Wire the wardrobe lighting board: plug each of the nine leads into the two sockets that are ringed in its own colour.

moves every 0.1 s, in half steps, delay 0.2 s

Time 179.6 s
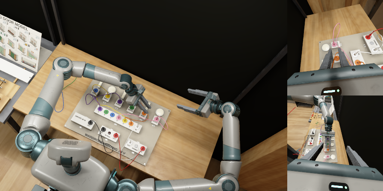C565 R585844407434559547558500582100e618821292 L545911417555578469451501413026e424842442

L334490562500540504500e388508505
L334498564503540503500e399512501
L333500566506540507500e405498497
L332502568514540513500
L330504571524538520510
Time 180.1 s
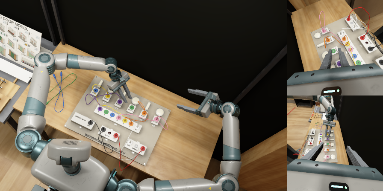C565 R585844407434559546558500582100e618821292 L513905430540583461429500429026e402838444

L330504573535538524500e433456494
L330506578548538530500e432446490
L331504580560538533500e436436487
L338504583568536535500
L347502583575532533500
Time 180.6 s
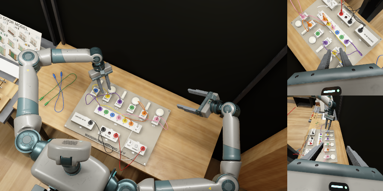C565 R585843407434559547558500582100e618821292 L479906444519593469413501451036e384832443

L357500581578530530500
L364496580582530528500
L368498581582530523500e412490467
L365504582581528519500
L364520580575526514500
